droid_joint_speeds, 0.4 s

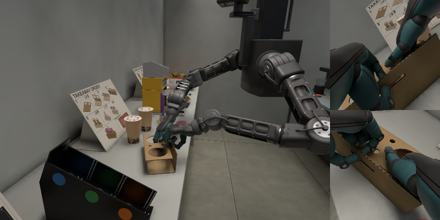R joints 68 -4 -89 69 -123 52 -125, 489 244 789, -27 22 -94, 85 51 -13, 0, tips 54 105 72, 21 103 125, 0 88 123, -13 104 121. L joints -19 54 -1 126 15 -37 39, 500 322 820, 43 -5 -90, -89 12 -43, 0, tips 17 -30 105, 20 -48 103, 6 -44 68, -10 -40 62. Torso joints 272. Camera 515 1173 1246, 0 -96 -30, -100 0 0

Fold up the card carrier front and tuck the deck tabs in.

[0.00, 0.00, 0.00, 0.00, 0.00, 0.00, 0.00, 1.00, 0.000, 0.000, 0.000, 0.000, 0.000, 0.000, 0.000, 0.000, 0.000, 0.000, -0.001, 0.003, 0.02, 0.04, 0.00, -0.01, 0.06, -0.02, 0.00, 1.00, -0.002, 0.014, 0.006, -0.002, -0.012, 0.004, 0.000, -0.001, 0.002, 0.000, 0.000, 0.002, 0.000]
